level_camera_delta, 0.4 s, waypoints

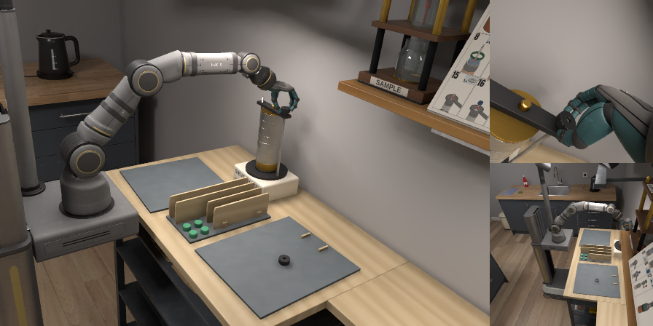R 171 492 1428, 23 97 12, 93 -25 27, 26, tips 11 20 104, 20 59 105, 5 58 105. Base. Camera 1663, 4 44 90, 100 -8 0

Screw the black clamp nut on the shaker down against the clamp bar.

R500497501520580508485t504512498i499491498m500493498 B500500500
